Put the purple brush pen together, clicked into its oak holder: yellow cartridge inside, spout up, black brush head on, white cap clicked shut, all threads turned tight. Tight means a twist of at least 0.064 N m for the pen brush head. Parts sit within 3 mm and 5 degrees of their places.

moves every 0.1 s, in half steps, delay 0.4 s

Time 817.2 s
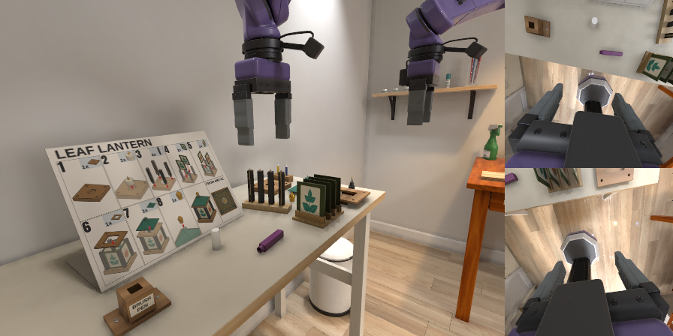C513 R599513403500600500567500574094e678436419 L507515367500600500567500574094e544427300

hold
B504500498
B516500492
B531500485
B544499478
B553499473
L496506509 B558498471
B558498472
B553499475
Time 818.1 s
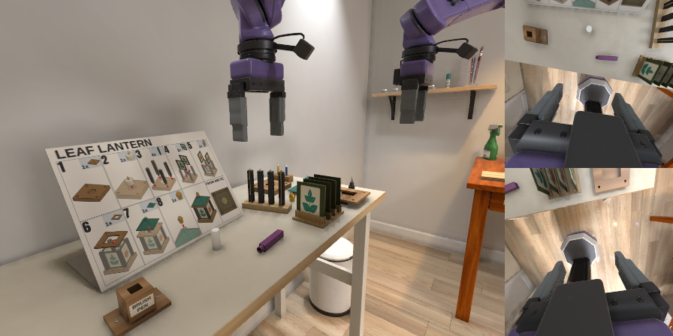C513 R596513409499600501569500572094e676436423 L503514376499600501569500572094e539427306

R505498497 B543499481
B529499485
R503496493 L503496493 B514500493
B503500504
B499500513
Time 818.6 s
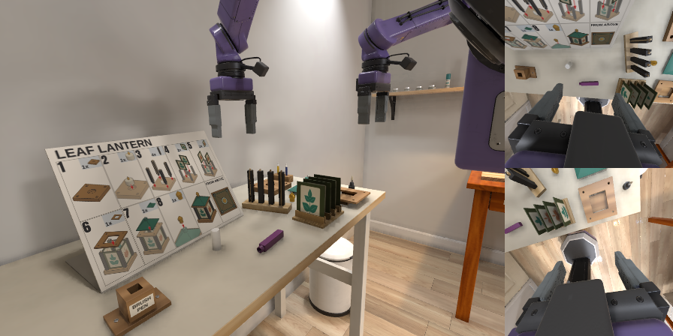C513 R585514436500600500576500565094e667436439 L489516412500600500576500565094e519428337

B499500523
L496502499 B500500534
L494504501 B500500544
B500500552
R499500496 B500500559
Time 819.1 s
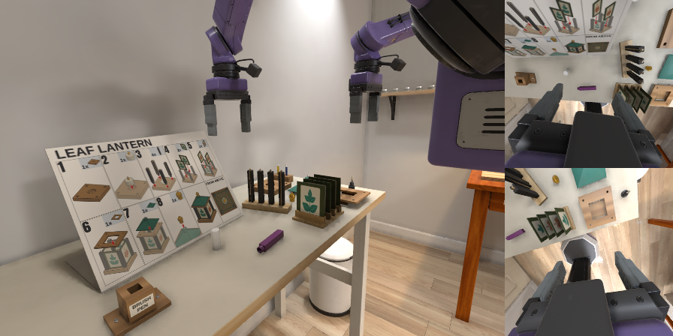C513 R582513439500600500576500565094e663436445 L486515415500600500576500565094e514428344

L501496494 B500500566
B500500572
R498500500 B500500577
B500500579
L500500498 B500500580
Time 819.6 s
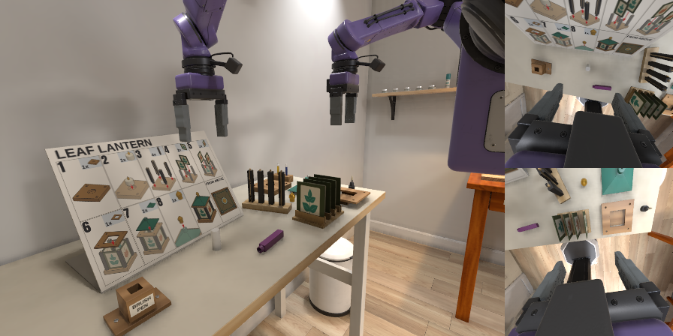C513 R563513433500600500563500578094e644435452 L473515391500600500563500578094e515427328

B500500580
R502498498 B500500579
L502500500 B500500577
B500500572
B500500566
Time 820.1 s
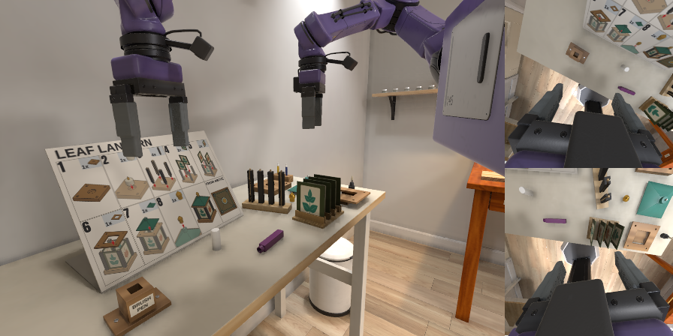C513 R537513415500600500537500593094e610435457 L463515349500600500538500593094e521427301

B500500559
R502500502 B500500551
L500498502 B500500542
B500500533
R501500504 L499500504 B500500523
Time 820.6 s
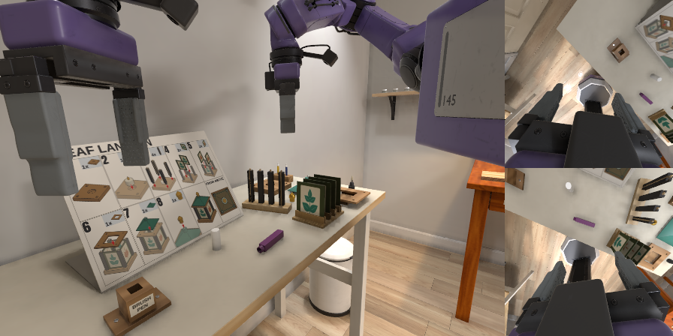C513 R519513392500600500511500599094e577435452 L466515309500600500511500599094e534427278

B500500512
L499500504
hold
hold
hold
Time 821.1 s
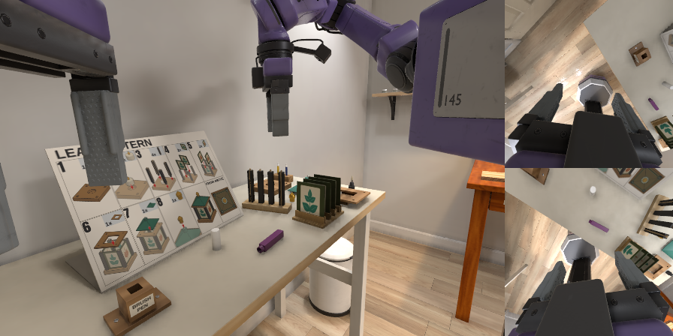C513 R513513380500600500498500600094e560435446 L470515291500600500498500600094e544427268

hold
R498522502500490492491
R497546507502480481476
R495578513505464466500
R494598518509452455486e410544462
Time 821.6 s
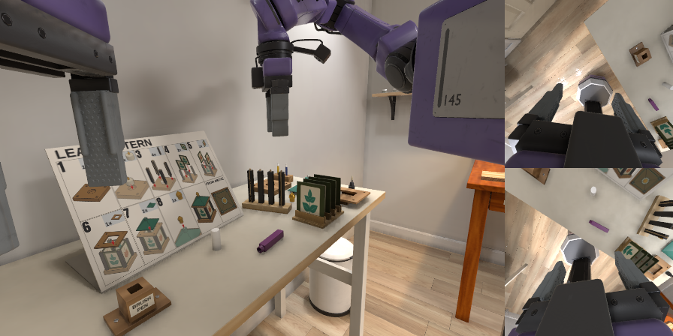C513 R513513381500600500498500600094e560435446 L470515291500600500498500600094e544427268

R495608522513444448500e396554445
R493608524517442445490e392560429
R493604524521440448500e397562412
R493600524526440449500e403568403
R491598524531442454500e413574394
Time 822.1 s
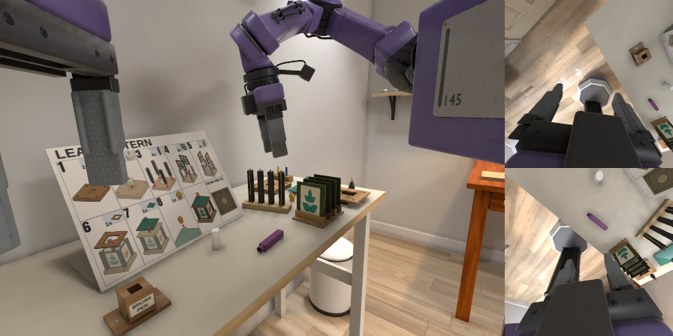C513 R512526383519598505477499597056e551439443 L470515291500600500498500600094e544427268

R489596525532444458500e425582392
R489590523532450466500e441580398
R490580521529458473500e456578409
R491562516523468483500
R494546510516478488500
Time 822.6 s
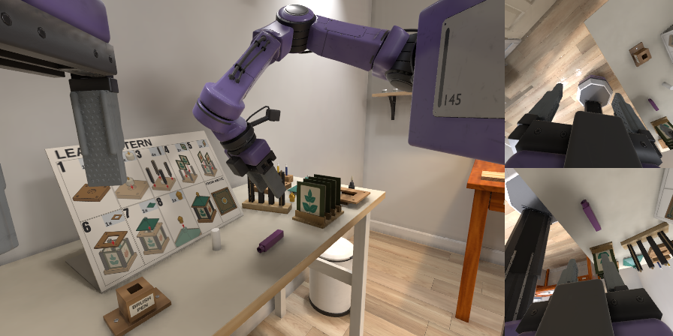C513 R510548388546581536439500579046e529453425 L470515291500600500498500600094e544427268

R495526507509486496500
R498512502
hold
R500500500
hold
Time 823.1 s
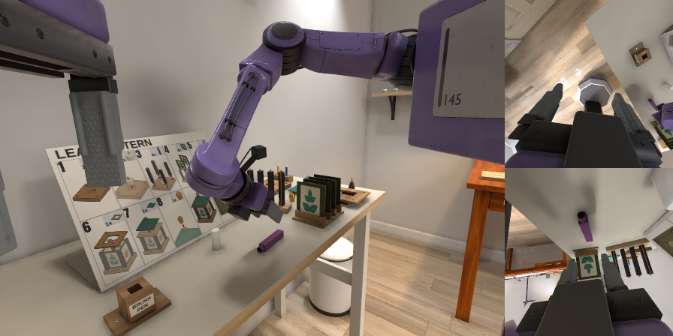C513 R508562392547565560421501561046e520468408 L470515291500600500498500600094e544427268

hold
R498516500
R496532501
R496550501
R498558502e494550493
R498558502
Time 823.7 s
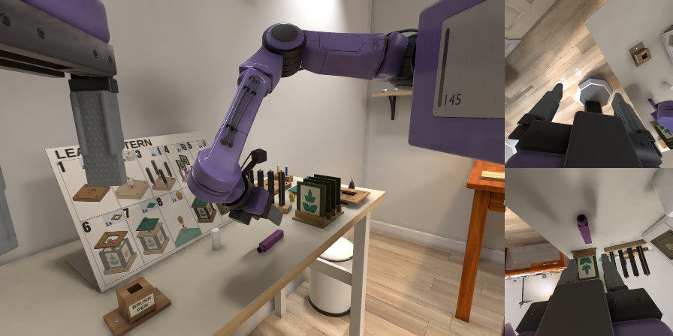C513 R508563392545564562419500559046e520469406 L470515291500600500498500600094e544427268

R500550500
R500538500
R500528500
hold
R500508500
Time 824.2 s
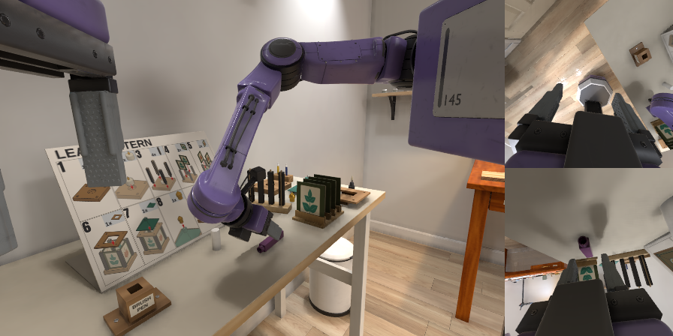C513 R508573392545564562419500559046e519477404 L470515291500600500498500600094e544427268

hold
R500500500500500500460
R500500500500500500460
R500500500500502500460
R502500500500500500483
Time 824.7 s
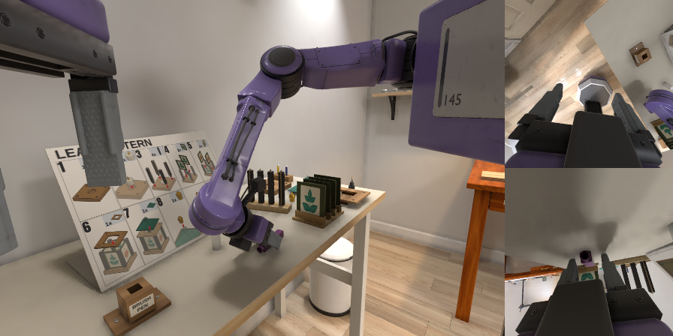C513 R508578392545564562419500559046e519481403 L470515291500600500498500600094e544427268

hold
hold
hold
hold
hold
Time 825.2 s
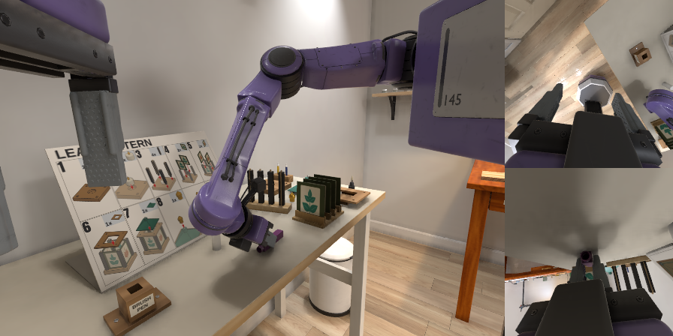C513 R508578392545564562420500559017e519482403 L470515291500600500498500600094e544427268

R498476498493502504500
R492450493486502509500e505452540
R475422479470504521500e515418568
R457408462458504532500e525414585
R437410444447506540500e532424589
R424420433444506543500e533448583
R414436425442506545500
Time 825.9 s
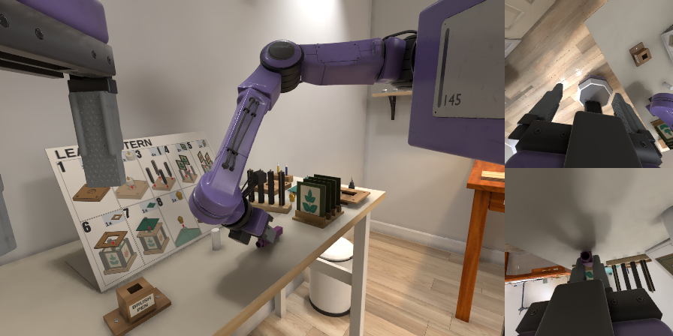C513 R507573392543569558420500560017e519478406 L470515291500600500498500600094e544427268

R409446420441506548500
R404456417441506548500
R402462415441506548500e519514549
R398470416441506550500e513528542
R395474414441506550500
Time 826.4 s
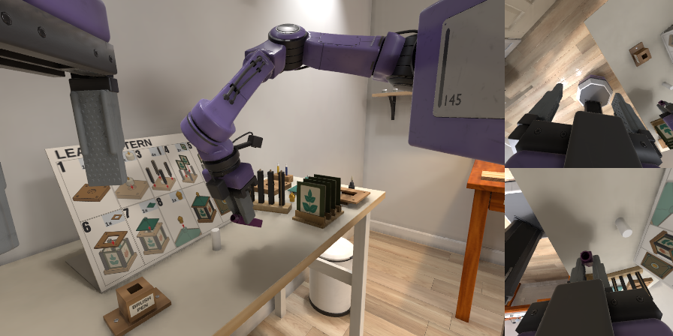C513 R493557379521594526422500563017e524464422 L470515291500600500498500600094e544427268

R393480413442506552500
R392484411444506551500
R398492416449506546500e491550498
R408500424456504540500e487554488
R430510442466502532500
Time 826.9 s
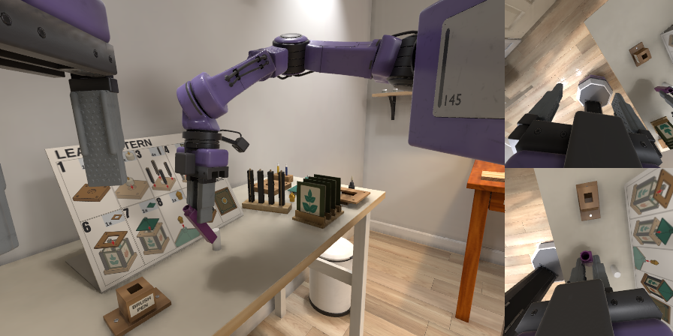C513 R472550362487598485425500566017e528466431 L470515291500600500498500600094e544427268

R450516460477502524500
R474514477485502514500
hold
R497506497
hold
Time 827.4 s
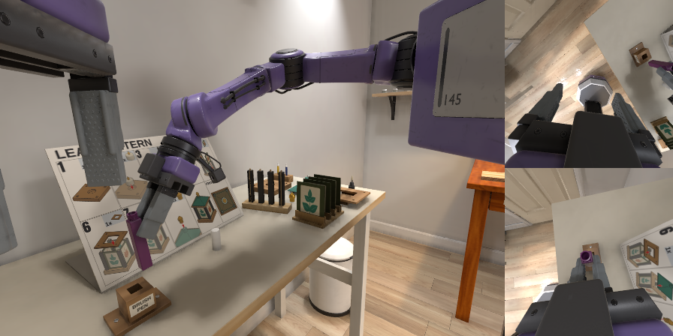C513 R453549346460581457427500568017e526475431 L470515291500600500498500600094e544427268

hold
hold
hold
R502512502
R502522502
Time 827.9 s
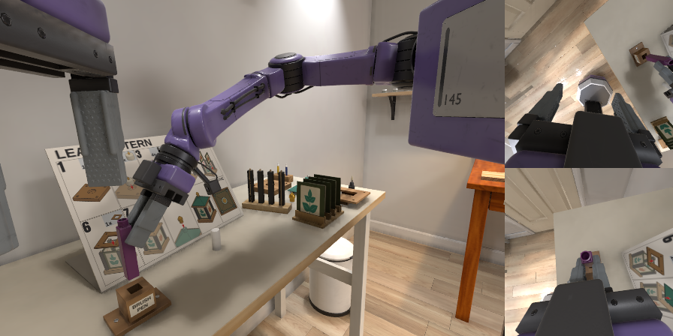C513 R450550344456576453428500569017e525478430 L470515291500600500498500600094e544427268

R502528502
R502528500
R502524500
R500520500
R500514500
hold
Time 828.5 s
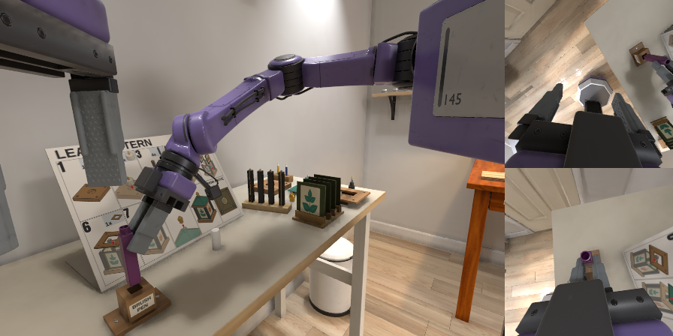C513 R451554344456577453428500569017e525479429 L470515291500600500498500600094e544427268

hold
hold
hold
R500510500
R500520500
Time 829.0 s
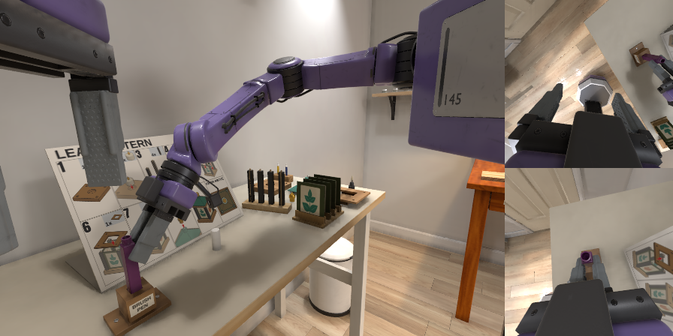C513 R451557344456577453427500569017e525481428 L470515291500600500498500600094e544427268

R500528500
R500532500e499522496
R502536500
R500538500
R500540500
R500542500
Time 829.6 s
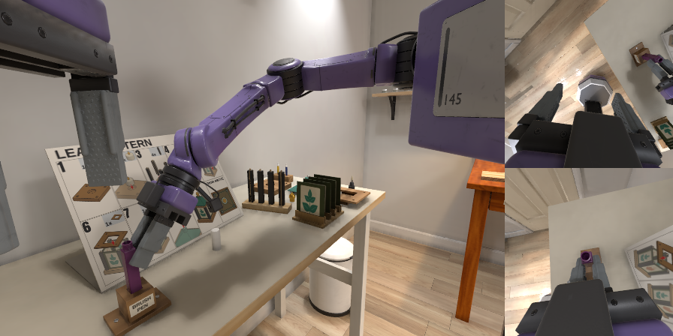C513 R451560344456576453428500569017e525482428 L470515291500600500498500600094e544427268

R500530500
hold
hold
hold
hold
